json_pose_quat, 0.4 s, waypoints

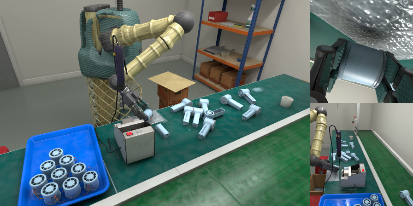R 436 -589 53, 75 -14 -65, 18 98 0, 51. Camera 721 -1447 672, -22 82 -52, 96 28 2
{"arm": {"position": [0.436, -0.589, 0.053], "rotation": [0.417, 0.083, 0.904, -0.041], "gripper": 0.051}}

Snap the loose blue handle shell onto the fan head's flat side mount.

{"arm": {"position": [0.436, -0.589, 0.041], "rotation": [0.423, 0.081, 0.902, -0.040], "gripper": 0.042}}
